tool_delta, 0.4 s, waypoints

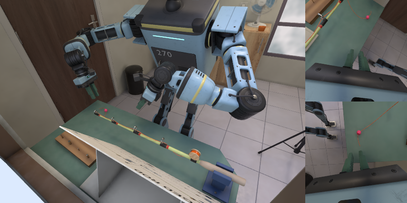R -335 488 704, 24 96 -15, -38 -5 -92, 18. L -82 464 576, -55 83 12, 22 1 98, 16. Base. Camera 562, -3 61 79, 100 5 0

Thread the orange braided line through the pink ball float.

R499489482493518527500 L500500500 B500500500
